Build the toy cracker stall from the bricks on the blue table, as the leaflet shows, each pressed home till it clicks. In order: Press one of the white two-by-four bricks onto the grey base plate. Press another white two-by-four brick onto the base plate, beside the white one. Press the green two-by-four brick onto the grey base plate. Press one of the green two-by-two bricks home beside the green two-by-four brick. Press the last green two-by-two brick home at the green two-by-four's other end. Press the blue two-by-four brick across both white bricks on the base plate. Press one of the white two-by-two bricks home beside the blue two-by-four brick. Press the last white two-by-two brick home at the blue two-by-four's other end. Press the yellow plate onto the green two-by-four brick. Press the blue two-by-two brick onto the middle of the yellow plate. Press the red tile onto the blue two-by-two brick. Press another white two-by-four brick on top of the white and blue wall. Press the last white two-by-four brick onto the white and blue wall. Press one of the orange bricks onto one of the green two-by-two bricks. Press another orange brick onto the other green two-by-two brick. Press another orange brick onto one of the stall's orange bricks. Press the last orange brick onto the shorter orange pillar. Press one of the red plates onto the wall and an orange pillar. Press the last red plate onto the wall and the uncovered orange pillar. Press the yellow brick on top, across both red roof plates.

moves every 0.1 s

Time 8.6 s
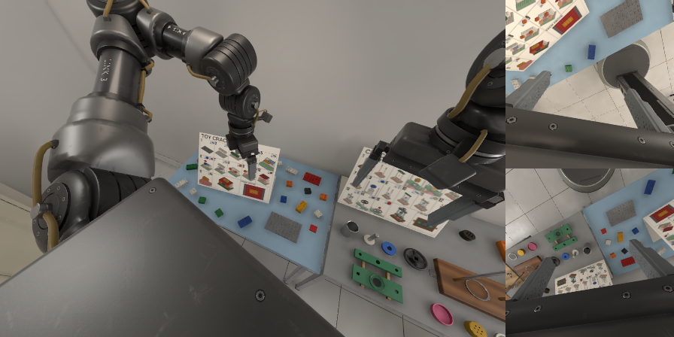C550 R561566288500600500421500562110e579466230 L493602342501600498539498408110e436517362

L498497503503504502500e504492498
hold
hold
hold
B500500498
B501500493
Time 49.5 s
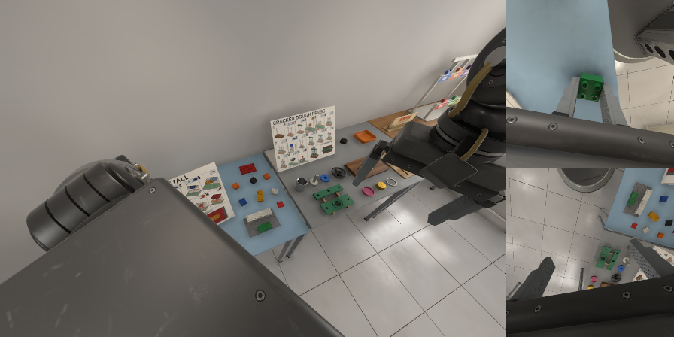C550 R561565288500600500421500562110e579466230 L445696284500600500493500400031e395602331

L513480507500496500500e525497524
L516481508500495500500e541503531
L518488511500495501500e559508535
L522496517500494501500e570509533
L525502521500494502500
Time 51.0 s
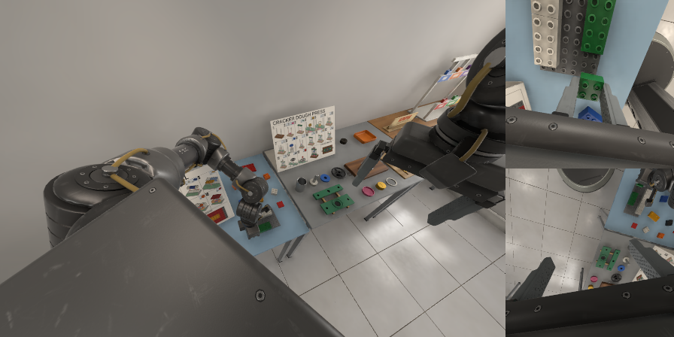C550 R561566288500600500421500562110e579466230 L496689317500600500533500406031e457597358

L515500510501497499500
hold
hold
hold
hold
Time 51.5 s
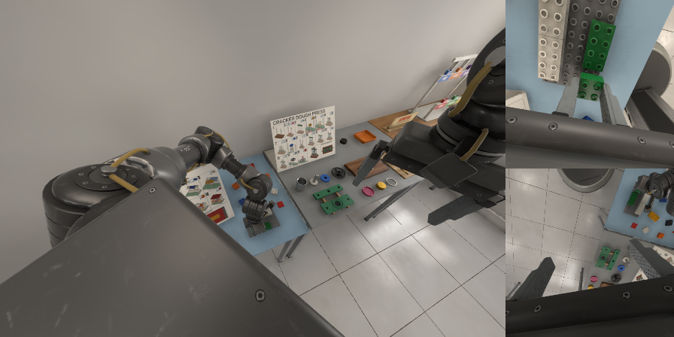C550 R561565289500600500421500562110e579466230 L501689320501600501537500407031e459596358

L500505500
L501510501
L501512501
L501511500
L501509500
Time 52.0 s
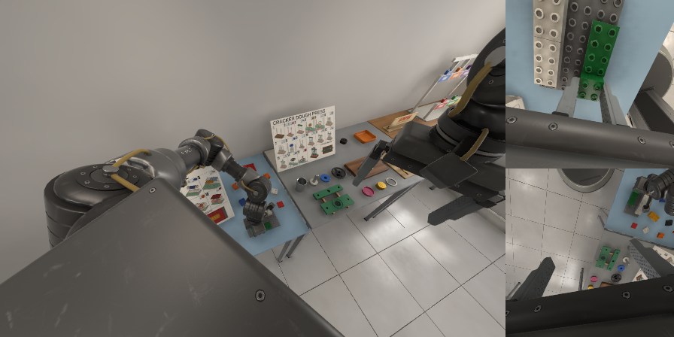C550 R561565288500600500421500562110e579466230 L502694321500600500537500407031e458598357

L501507500
L500505500
L500504499
L500505500
L500507500
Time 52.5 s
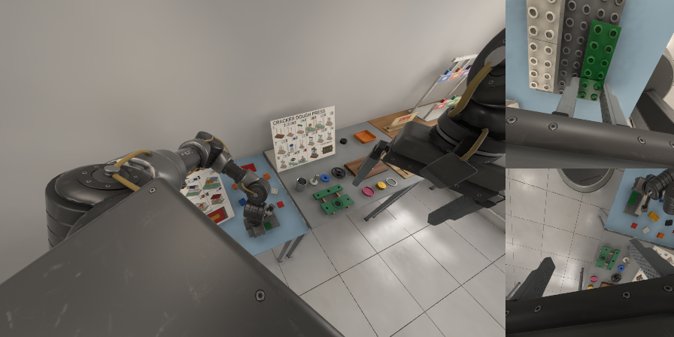C550 R561565289500600500421500562110e579466230 L502696321501600501537500407031e458600356

L500508500
hold
L500504500
L500500500
hold
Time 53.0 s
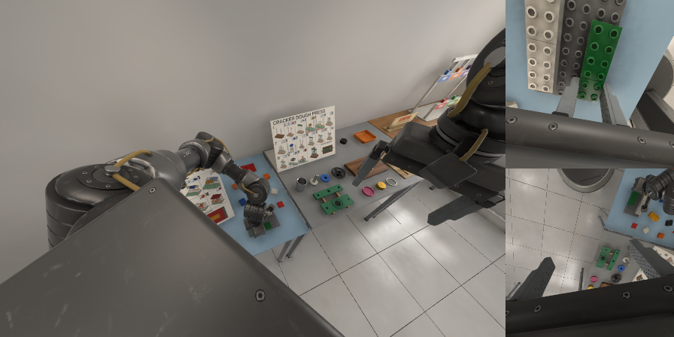C550 R561565288500600500421500562110e579466230 L502697321500600500537500407031e458600356

hold
hold
L500500499500500500514
hold
L500500500
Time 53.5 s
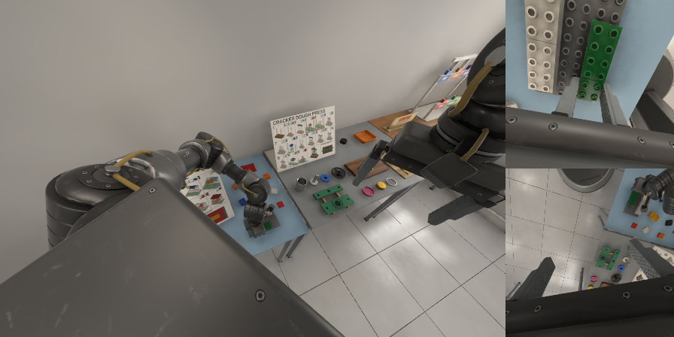C550 R561565289500600500421500562110e579466230 L502697321500600500537500407039e458600356

hold
hold
hold
L500498500
L498492499
L495486497
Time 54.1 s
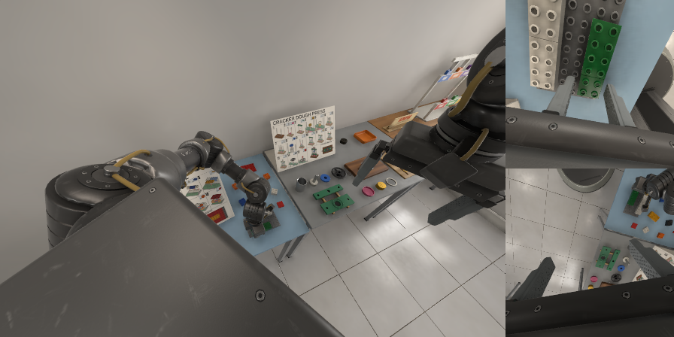C550 R561565288500600500421500562110e579466230 L501695320500600500537500407045e458599356

L485482492500499500500
L473482487500497500506
L462488482500496500500
L455494478500495501500
L452499477500495501500
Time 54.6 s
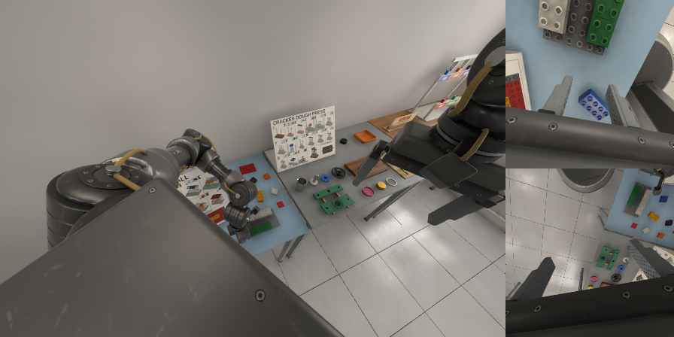C550 R561565288500600500421500562110e579466230 L484688312500600501543500410051e448598357

L453501477500495500500e464504494
L453501476500495500500
L452500476500495500500
L452501476499495500500
L453501476499495500500
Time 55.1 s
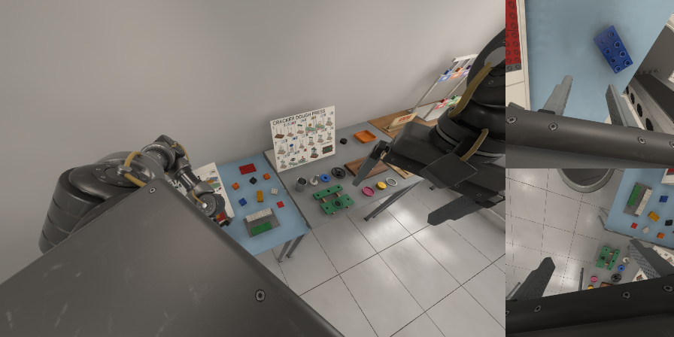C550 R561565288500600500421500562110e579466230 L461689300500600500550500414051e424600351

L456501477500495500500
L458500478500495500500
L461500480500496499500
L462500482500496499500
L462500484500496499500
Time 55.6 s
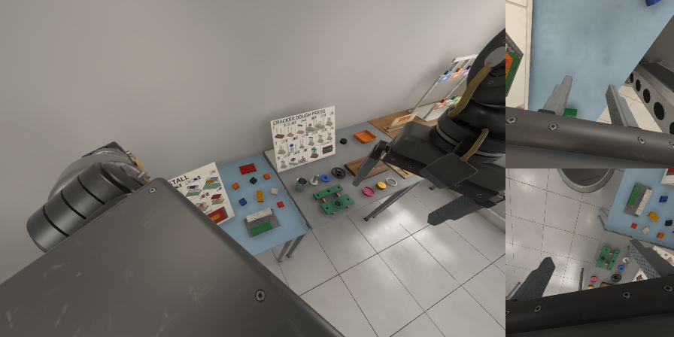C550 R561565289500600500421500562110e580466230 L437689288499600499558500419051e392593335

L459500483500496499500
L457501482501496499500
L460501483501496499500
L468501485501497499500e489497487
L477501488501498499500e494500492
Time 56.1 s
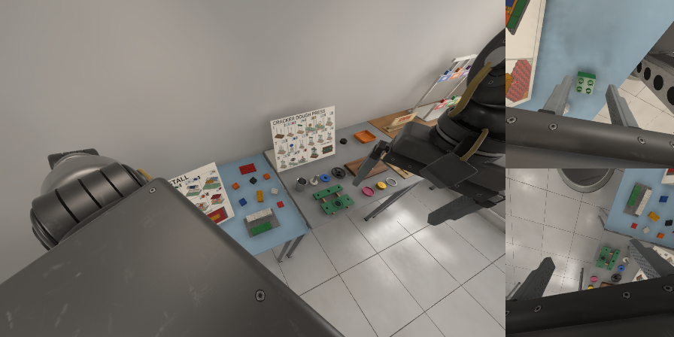C550 R561565289500600500421500562110e580466230 L417689278500600500564500423051e380588324

L485501492501498500500
hold
hold
hold
L501507501
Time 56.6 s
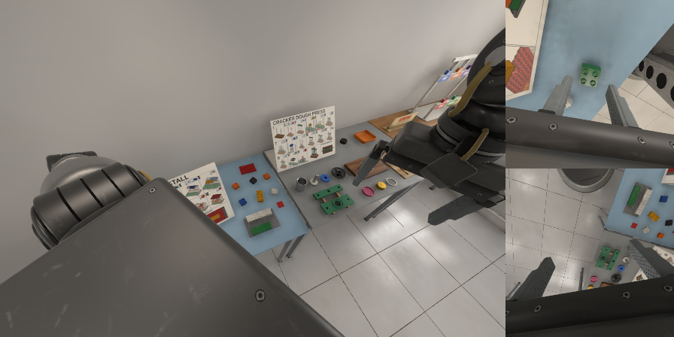C550 R561565288500600500421500562110e579466230 L414689277500600500565500424051e379588323

L501514502500501499500
L501519502
L501519501499500500466
L501514500
L500507500
